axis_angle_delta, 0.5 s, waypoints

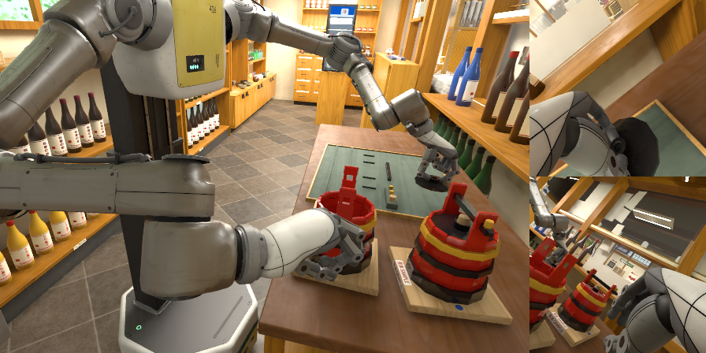R 603 -371 969, 46 47 -75, 53 53 66, 21, tips 16 32 134, 26 69 136, 7 69 136, -11 43 71. L 766 215 890, 1 0 -100, -99 -13 -1, 9, tips 17 -34 122, 18 -70 123, 7 -48 68, -11 -46 60. Base. Camera 642 -735 1267, -36 83 -43, 91 42 4

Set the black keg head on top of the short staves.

right position: 0.0 0.0 0.0; gripper: 2.1; thumb: 0.0 0.0 0.0; index: 0.0 0.0 0.0; ring: 0.0 0.0 0.0
left position: -6.4 -10.0 13.6; rotation: -0.30 0.95 0.11 0.6; gripper: 0.0; thumb: 0.0 -0.8 -0.2; index: 0.2 0.9 -0.3; middle: 0.0 0.0 0.0; ring: 0.0 0.1 0.0
base: 0.0 0.0 0.0
